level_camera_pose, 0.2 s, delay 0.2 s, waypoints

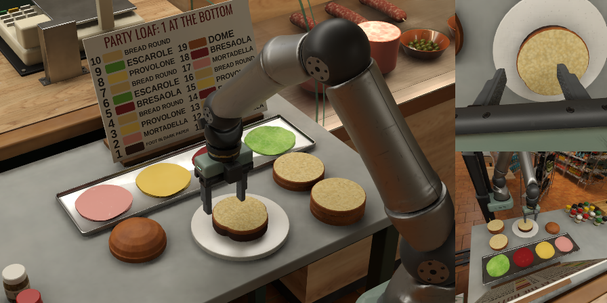R -15 985 1218, 0 100 0, 85 0 53, 70. Camera 1070, -1 58 82, 100 1 0
R496746555500600500585500553070

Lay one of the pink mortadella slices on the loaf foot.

R484747560500600500585500553036
